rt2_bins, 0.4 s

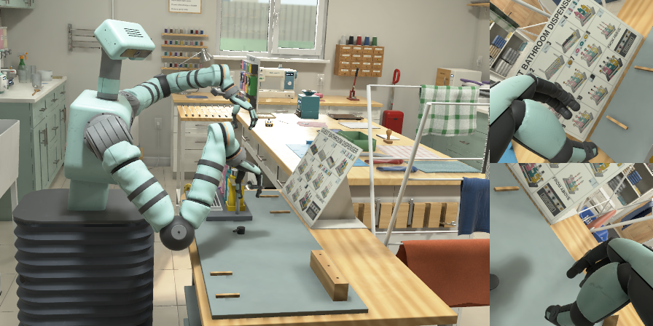R 449 -188 154, 0 0 -100, 98 20 0, 26, tips 12 13 104, 13 66 106, 6 36 62. L 497 259 274, 0 0 -100, -94 34 0, 39, tips 13 -13 104, 20 -65 105, 5 -65 105. Base. Camera 164 -1729 631, 17 96 -24, 99 -16 5

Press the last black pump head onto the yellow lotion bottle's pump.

0 128 127 136 128 128 128 172 128 128 128 128 128 128 128 128 128 126 119 126 128 128 128 126 128 129 128 128 127 128 128 127 128 128 128 128
